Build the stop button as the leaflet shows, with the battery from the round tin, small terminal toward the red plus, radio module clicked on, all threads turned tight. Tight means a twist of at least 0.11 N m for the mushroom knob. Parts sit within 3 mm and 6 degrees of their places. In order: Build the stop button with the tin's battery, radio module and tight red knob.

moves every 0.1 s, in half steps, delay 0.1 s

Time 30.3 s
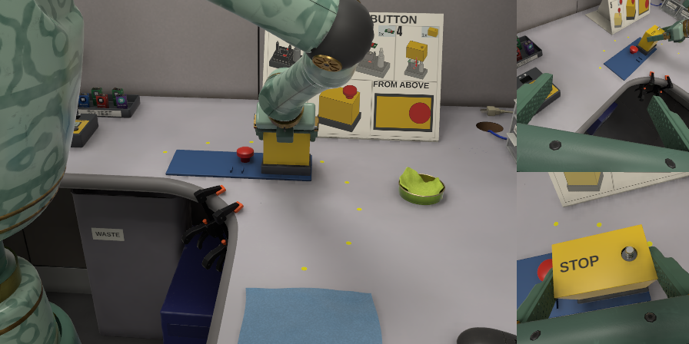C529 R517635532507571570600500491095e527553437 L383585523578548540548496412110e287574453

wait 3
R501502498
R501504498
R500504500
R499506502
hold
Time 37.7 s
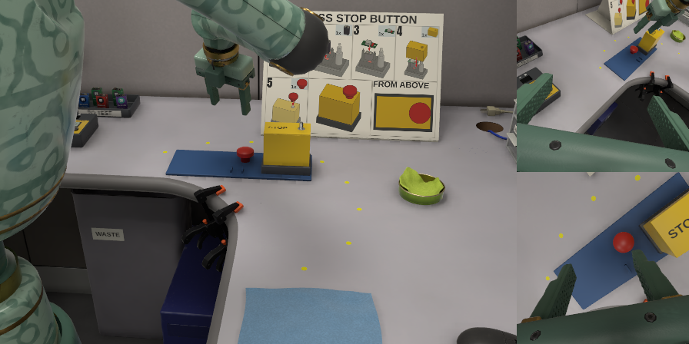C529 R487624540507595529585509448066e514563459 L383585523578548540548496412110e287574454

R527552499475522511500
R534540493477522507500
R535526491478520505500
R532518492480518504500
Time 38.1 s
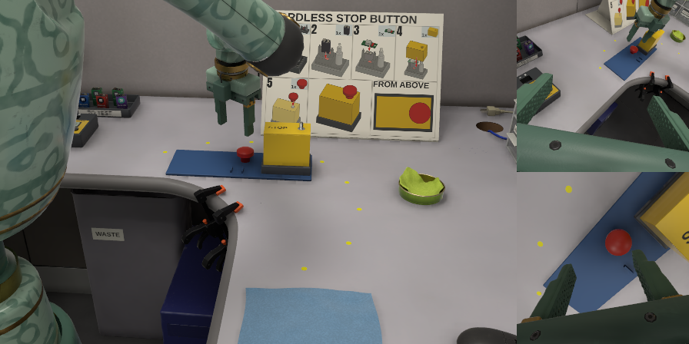C529 R491636541502599510575505434066e507566467 L383585523578548540548496412110e287574454

R522512495488512503500
hold
R503500499
hold
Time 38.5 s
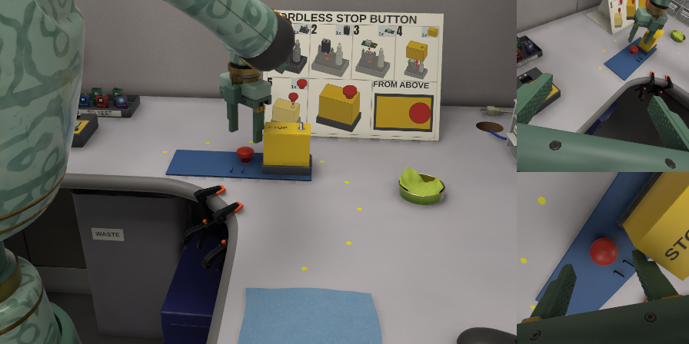C529 R495639540499600500569500428066e504565470 L383585523578548540548496412110e287574454

hold
R502524496500500500490
R500548496
R497554497500500500500
R501544498
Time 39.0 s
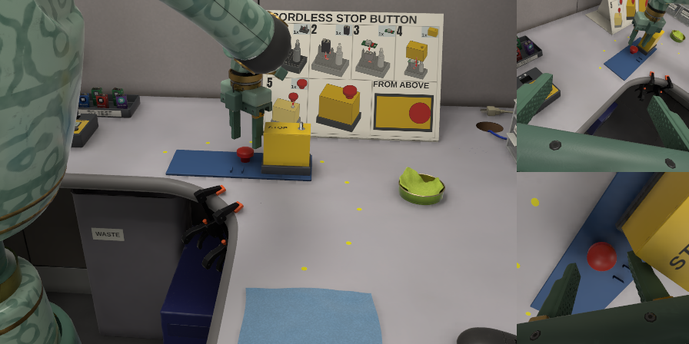C529 R495644539499600500569500427055e502567471 L383585523578548540548496412110e287574454

R500524500
R498506499
hold
hold
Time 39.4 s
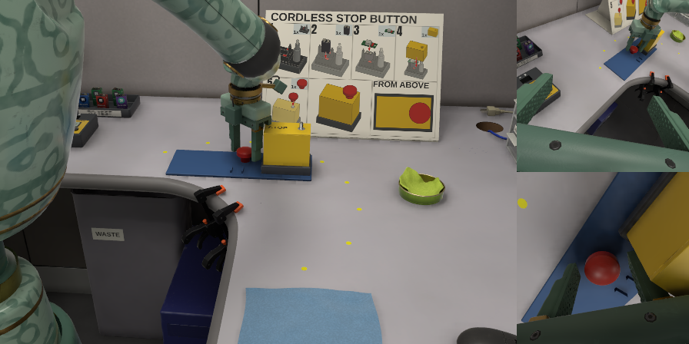C529 R495650539500600500569500427055e499568472 L383585523578548540548496412110e287574454

hold
R498500499500500500460
R498500499500500500460
R500500500500500500460
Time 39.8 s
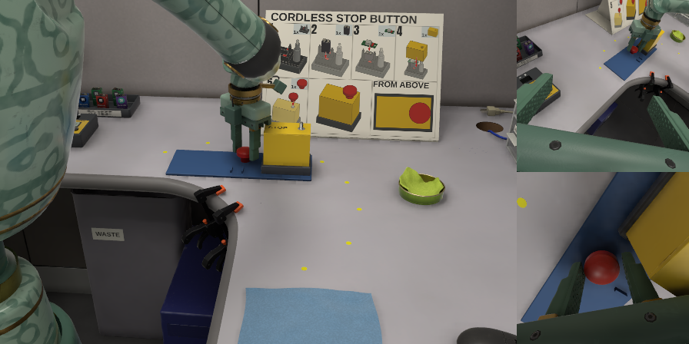C529 R495650539500600500569500427036e499568472 L383585523578548540548496412110e287574454

R500500500500500500490
R500494500500500500490
R500466500500500500490
R498436495
R490426469500494500500
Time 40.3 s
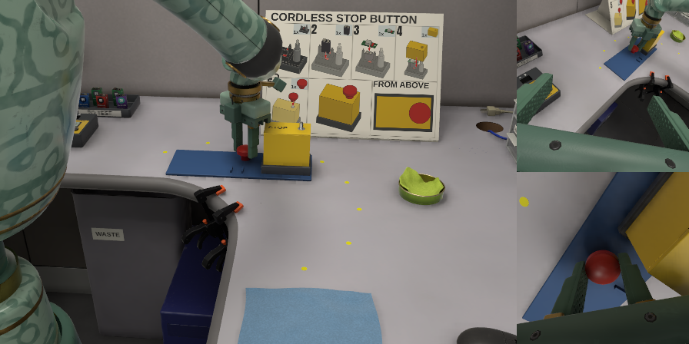C529 R495647539500600500569500427036e501568471 L383585523578548540548496412110e287574454

R480432441500486500500
R474448416499480502500
R472462402497478501500
R469470397497478501500
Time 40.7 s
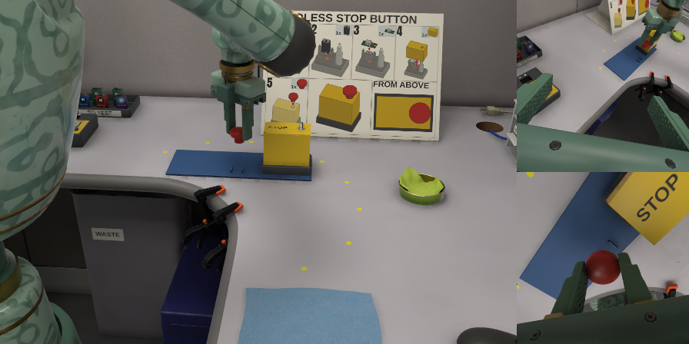C529 R491633528501600501575501434036e513564460 L383585523578548540547496412110e287574454

R468472396497476501500
R468470396497474501500
R472468396497474501500
R485462397497474503500
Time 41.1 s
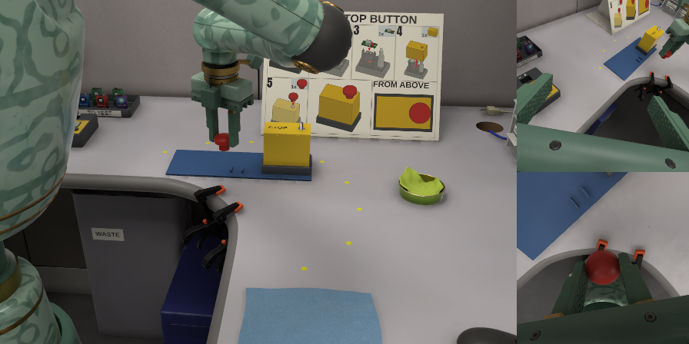C529 R484626507501600501586500448036e523556447 L383585523578548540547496412110e287574454

R503456405497472501500
R537452438497474501500
R570454476497476501500
R582468523497474501500
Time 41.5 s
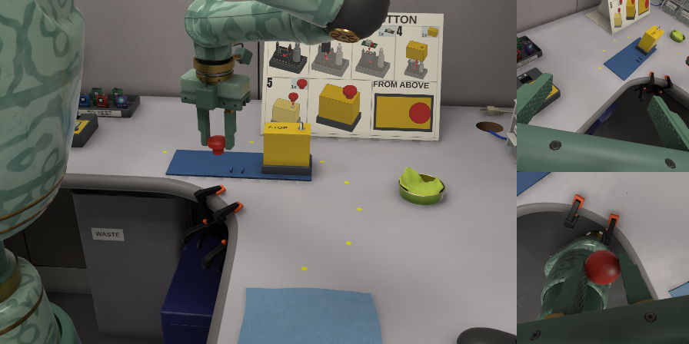C529 R485617488500600501594500466036e532541437 L383585523578548540548496412110e287574454

R579484559500472500500
R571498582500474500500
R566504588500474500500
R562508591501476498500
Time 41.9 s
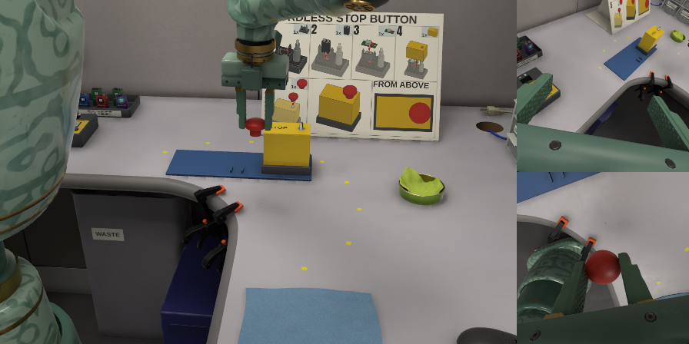C529 R500613496500600500599500483036e534535438 L383585523578548540548496412110e287574454

R560508590503476499500
R560508590503478499500
R559508590502478496500
R549508577502480496500
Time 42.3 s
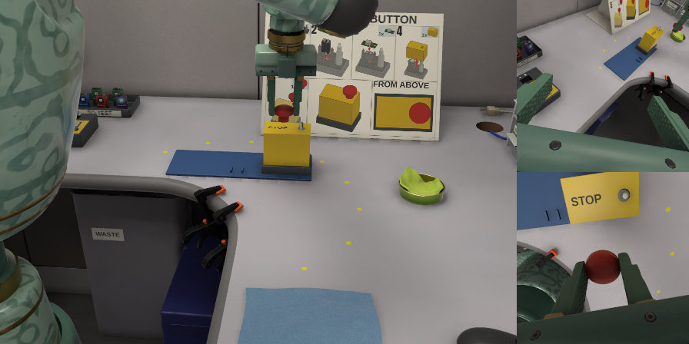C529 R516615518499600499600501503036e528546448 L383585523578548540548496412110e287574454

R537506558501484498500
R521502531
R507500510
R502500501
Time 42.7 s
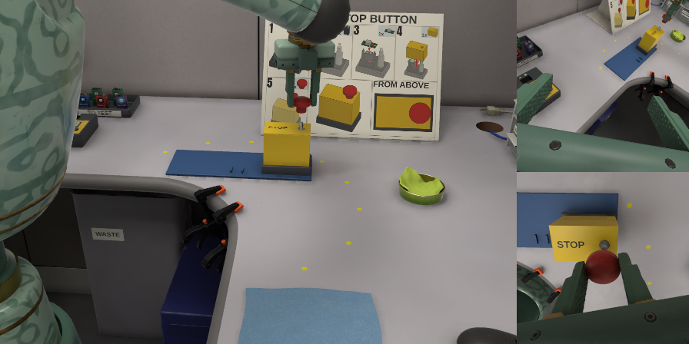C529 R524616530499600499599501515036e522551459 L383585523578548540548496412110e287574454

hold
R500502500
R500516500
R502530501
